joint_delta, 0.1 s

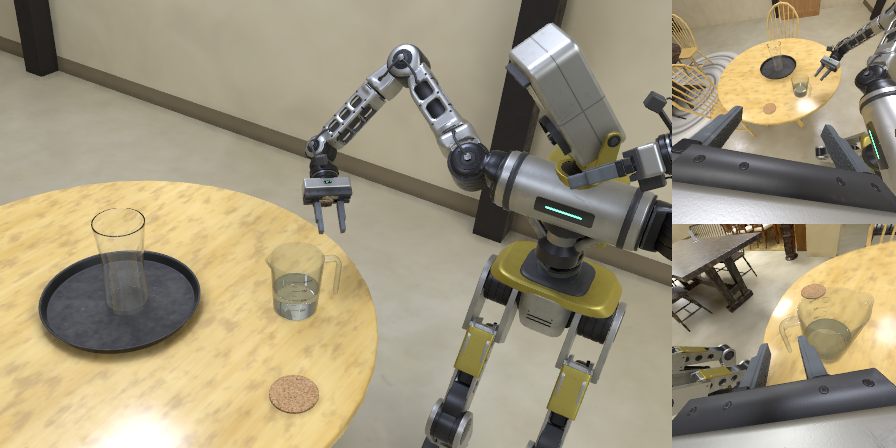R joints 46 132 -100 107 9 62 -131, 196 -473 926, 66 58 -49, 66 -75 0, 39. L joints 100 32 -32 106 -66 89 -11, 318 44 1299, 15 -82 -55, -94 4 -33, 110. Torso joints 355. Camera 1405 176 1852, -74 -39 -55, -51 86 7

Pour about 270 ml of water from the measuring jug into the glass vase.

R536444453475503505460500 L500501500500500500500500
